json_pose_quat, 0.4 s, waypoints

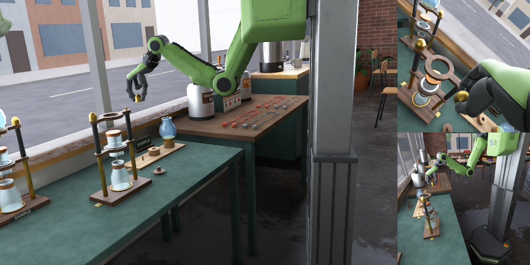R 571 -190 375, 0 0 -100, 99 -12 0, 19, tips 15 29 124, 24 63 125, 6 63 125, -10 43 56. Base. Camera 3 1015 595, 26 -93 -28, -97 -25 -7
{"arm": {"position": [0.571, -0.190, 0.375], "rotation": [0.001, -0.749, -0.662, 0.000], "gripper": 0.019, "thumb": [0.015, 0.029, 0.124], "index": [0.024, 0.063, 0.125], "middle": [0.006, 0.063, 0.125], "ring": [-0.010, 0.043, 0.056]}, "base": [0.000, 0.000, 0.000]}

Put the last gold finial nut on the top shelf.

{"arm": {"position": [0.583, -0.191, 0.376], "rotation": [-0.002, -0.748, -0.664, 0.001], "gripper": 0.005, "thumb": [0.016, 0.043, 0.120], "index": [0.023, 0.056, 0.122], "middle": [0.006, 0.055, 0.122]}}
